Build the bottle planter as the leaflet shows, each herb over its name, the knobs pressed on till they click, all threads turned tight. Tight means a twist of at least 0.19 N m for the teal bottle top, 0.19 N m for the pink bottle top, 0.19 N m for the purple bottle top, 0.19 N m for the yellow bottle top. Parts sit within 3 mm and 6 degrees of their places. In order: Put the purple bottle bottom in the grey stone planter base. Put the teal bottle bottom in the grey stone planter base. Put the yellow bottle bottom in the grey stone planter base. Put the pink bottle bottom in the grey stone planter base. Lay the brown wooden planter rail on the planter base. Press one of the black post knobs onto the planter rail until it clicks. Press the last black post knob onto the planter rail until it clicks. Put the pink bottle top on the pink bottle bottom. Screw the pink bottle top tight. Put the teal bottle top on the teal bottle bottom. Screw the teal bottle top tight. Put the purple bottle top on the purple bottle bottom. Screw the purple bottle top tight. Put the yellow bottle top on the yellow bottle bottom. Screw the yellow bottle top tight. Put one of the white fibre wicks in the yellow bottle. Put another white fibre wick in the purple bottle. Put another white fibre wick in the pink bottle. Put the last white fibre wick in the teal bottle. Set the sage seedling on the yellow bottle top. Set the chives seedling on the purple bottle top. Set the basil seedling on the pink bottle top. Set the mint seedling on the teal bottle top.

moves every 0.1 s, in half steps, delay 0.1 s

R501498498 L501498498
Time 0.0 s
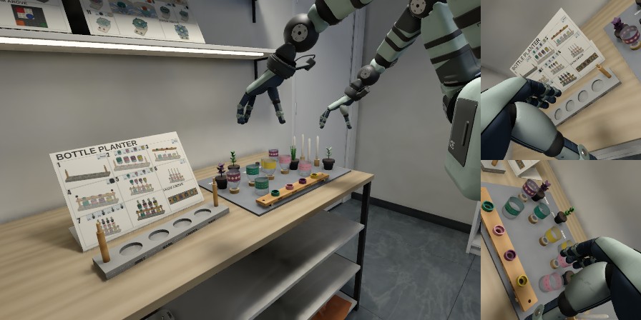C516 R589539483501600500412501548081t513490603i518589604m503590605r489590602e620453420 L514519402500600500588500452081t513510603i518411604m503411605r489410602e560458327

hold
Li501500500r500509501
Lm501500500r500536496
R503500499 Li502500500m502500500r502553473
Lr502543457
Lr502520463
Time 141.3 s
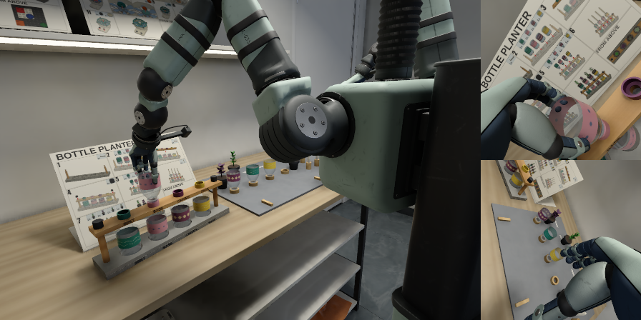C516 R593521475500600500404500528081t513490603i518589604m503590605r489590602e608447414 L436555407499600499554500416049t514492605i519430605m505430605r492465548e491455378

L501498496500582500500
L502500497500562500500
L504500498498552499500t494484498m501506499
L504496501500492500500t492485498
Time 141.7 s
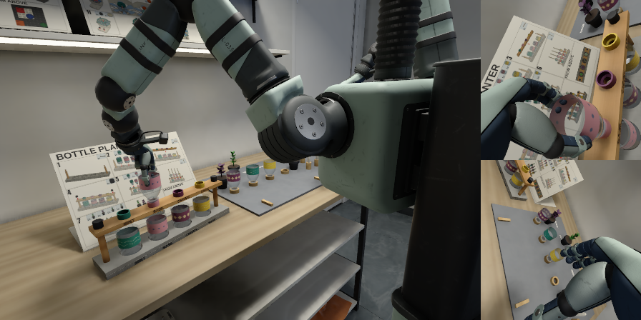C516 R593521475500600500404500528081t513490603i518589604m503590605r489590602e608447414 L436555407499600500506500400048t517491605i519429605m504432605r492464547e481460371

hold
hold
hold
hold
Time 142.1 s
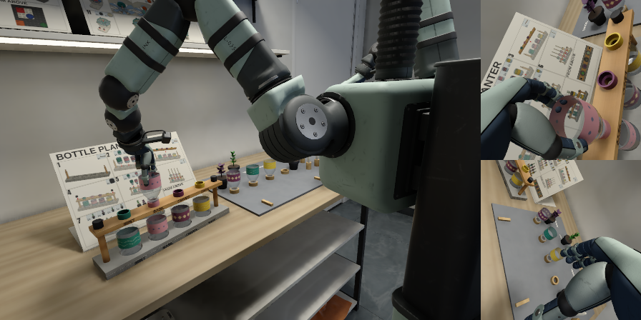C516 R593521475500600500404500528081t513490603i518589604m503590605r489590602e608447414 L436555407499600500519500402048t511491604i519430605m505431605r492464547e483458372

L501498498500510500500
L504498498499520502500
hold
L504498498500506500500
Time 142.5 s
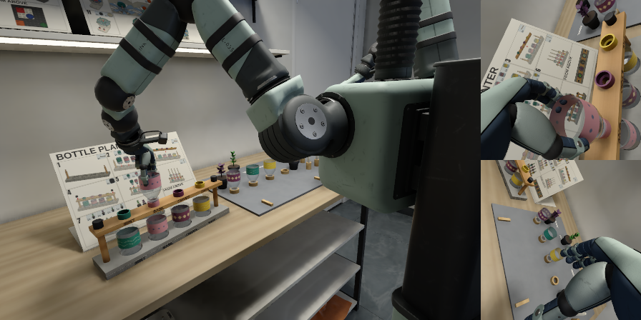C516 R593521475500600500404500528081t513490603i518589604m503590605r489590602e608447414 L436555407499600500511500401048t513491605i519430605m504431605r492464547e482459372

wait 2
Lt497492499i501505500m501503499
L503498499500504500500t500501500i500501500m500501500
Li500499500m500499500
L504498498500500500500
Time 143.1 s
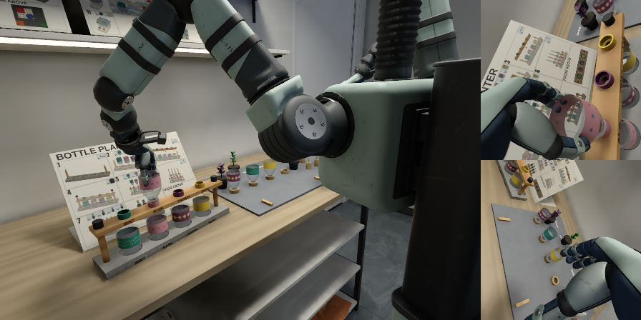C516 R593521475500600500404500528081t513490603i518589604m503590605r489590602e608447414 L436555407499600500510500401050t515493605i519429605m504431605r492464547e481459371

L504498498500500500500t499500500i500499500m500498500
Lt499501500i500499500
L503498499500502500500t500505500i500495500m500495500
Lt499507500i500493500m501491500r500501504
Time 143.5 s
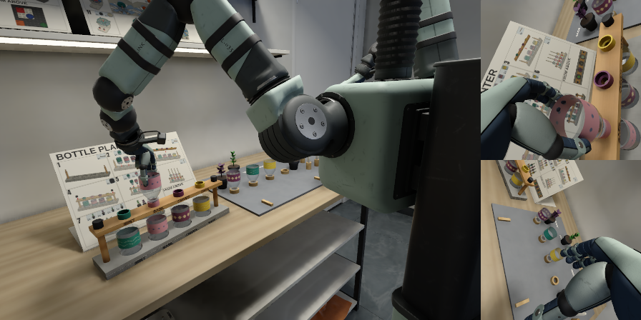C516 R593521475500600500404500528081t513490603i518589604m503590605r489590602e608447414 L436555407499600500510500400053t514494605i519427605m504429605r492464547e481459371

Lt499505500i501495500m501494500r500502505
Li501499500r500502506
L503492499t499502500i501499500m501499500r500501505
L503464499t500505500i500496500m500495500e519488504
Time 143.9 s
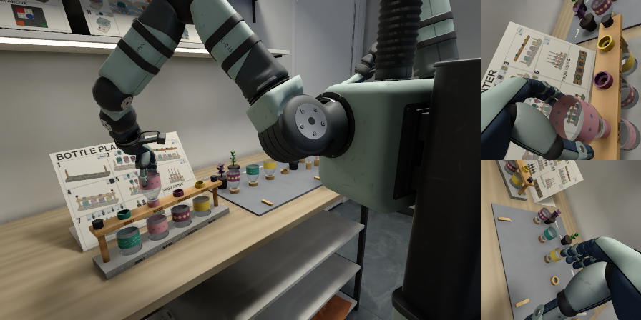C516 R593521475500600500404500528081t513490603i518589604m503590605r489590602e608447414 L436555407499600500509500400065t513499605i520421605m505422605r492466552e481459371

L504438501t500504500i500496500e534482514
L512438508m500497500e536484525
L518452517e533488533
L530464535e538488533
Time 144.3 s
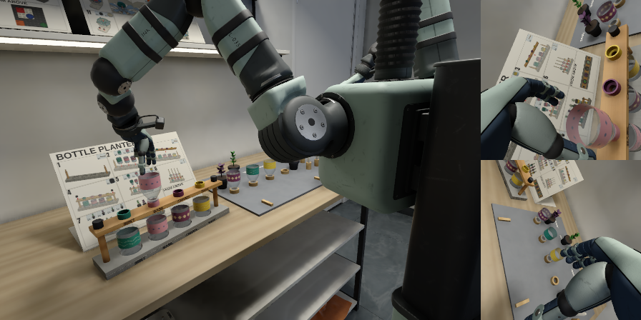C516 R593521474500600500404500528081t513490603i518589604m503590605r489590602e608447414 L437545408499600500510500400074t513504605i520418605m505417605r492466555e487456374

L542472553500498500500
L555484569
L565494578500498500500
L569504583
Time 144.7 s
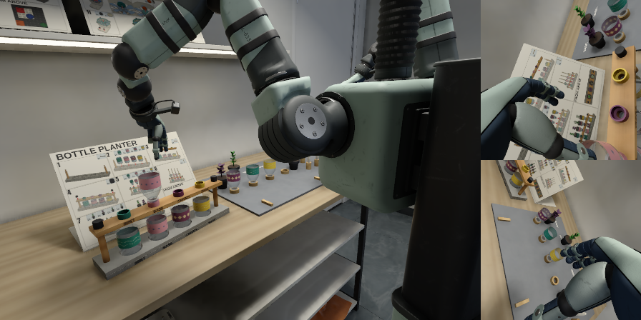C516 R593521475500600500404500528081t513490603i518589604m503590605r489590602e608447414 L445539419499600500511500401074t513504605i520417605m505417605r492466555e497454381

L567514582501498498500
L566520581501498498500
L564524583
L566526581500498500500
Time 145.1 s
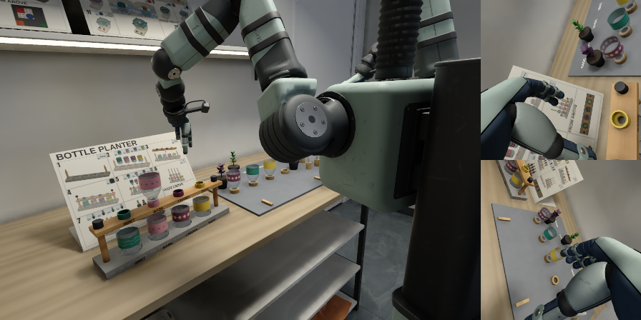C516 R593521475500600500404500528081t513490603i518589604m503590605r489590602e608447414 L459542437500600500512500401074t513504605i520417605m505417605r492466555e509455391

L566528581
L566532581502498501500e532520534
L562532579503496499500e513512516
L562534579e500510514
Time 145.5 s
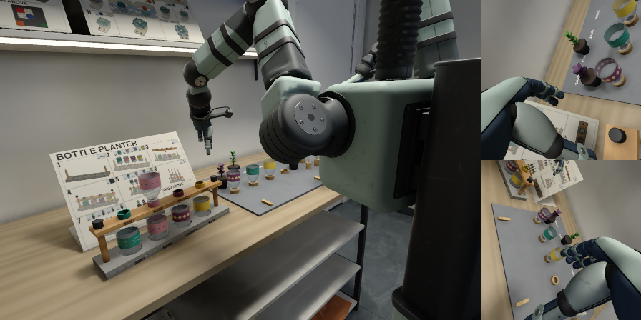C516 R594521475500600500404500528081t513490603i518589604m503590605r489590602e608447414 L473549455500600499513499401074t513504605i520417605m505417605r492466555e518459400

L561534578e490514518
L562536579500498500500e484520523
L562538579e482528529
L561538578502498501500e487536537
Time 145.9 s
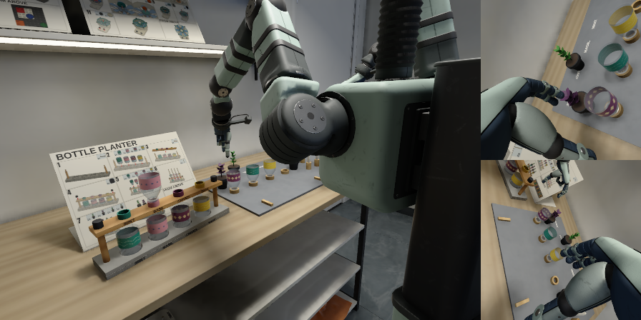C516 R593521475500600500404500528081t513490603i518589604m503590605r489590602e608447414 L487557472501600499515499401074t513504605i520417605m505417605r492466555e517462404

L559538577e495544543
L562538576501498498500e496550545
L562540576501498498500e494556547
L551536567e499556543
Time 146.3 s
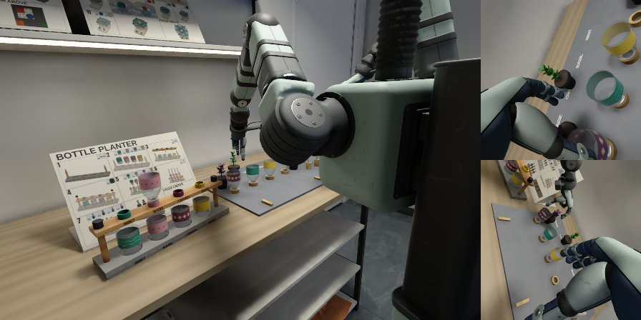C516 R594521475500600500404500528081t513490603i518589604m503590605r489590602e608447414 L501565490501600499516499401074t513504605i520417605m505417605r492466555e515470412

L543530554502498501500e502552536
L526516530e501534520
hold
hold
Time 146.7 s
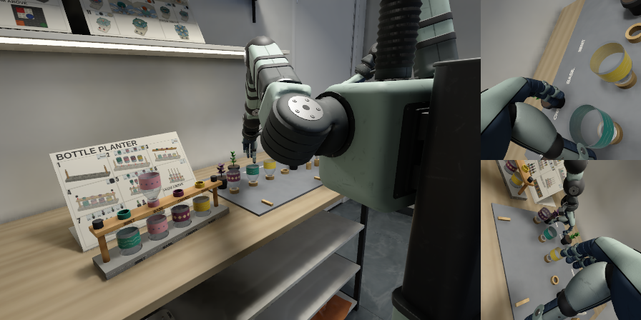C516 R594522475500600500404500528081t513490603i518589604m503590605r489590602e608447414 L510572502501600500518499402074t513504605i520417605m505417605r492466555e515480419

hold
hold
hold
hold
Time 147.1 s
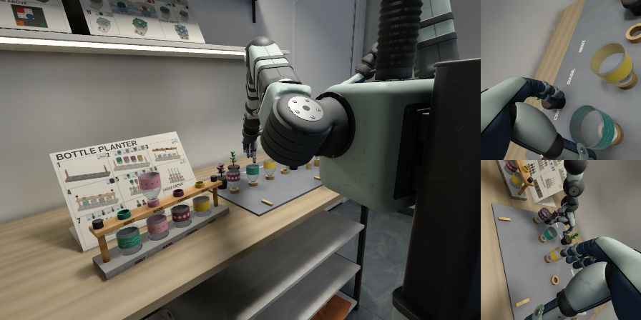C516 R594521475500600500404500528081t513490603i518589604m503590605r489590602e608447414 L510572501501600500518500402074t513504605i520417605m505417605r492466555e515480419

L497498498
hold
hold
hold
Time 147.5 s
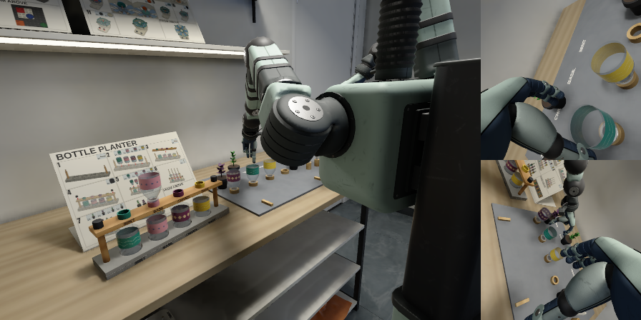C516 R594521475500600500404500528081t513490603i518589604m503590605r489590602e608447414 L509572502501600500518500402074t513504605i520417605m505417605r492466555e515480419

L501512498t500497500i500504500m500503500
L501524498t500495500i500506500m500505500
L501532498m500505500
L498532499t500496500i500505500m500505500e488526514
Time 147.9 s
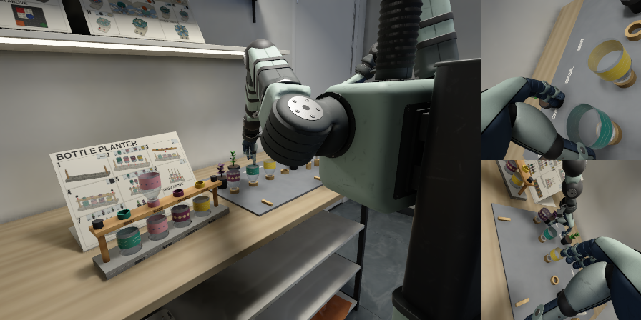C516 R594521475500600500404500528081t513490603i518589604m503590605r489590602e608447414 L510574502501600500518500402068t513501605i520421605m505420605r492466555e515482420

L498528499t500496500i500506500m500505500e485524511
L499524497t500496500i500506500m500505500e485520507
L501518496t500496500i500505500m500505500
L499510497t500496500i500505500m500505500
